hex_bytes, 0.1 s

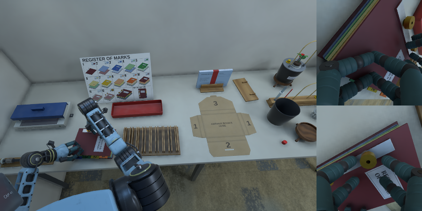R -351 840 431, -4 100 -7, 85 0 -53, 35, tips 18 -26 131, 19 26 131, -19 24 131, -19 -24 131. L -447 856 341, 47 74 48, 52 -68 52, 0, tips 19 8 128, 19 0 122, -19 -1 121, -19 6 128. Base. Camera 909, -3 81 58, 100 3 0

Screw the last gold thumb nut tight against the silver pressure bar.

7FE8068017FE7FC7EBAE0800800800800800800800800800800800800800800800800800800FFF80085483380079A8468007A1845800862859800800800
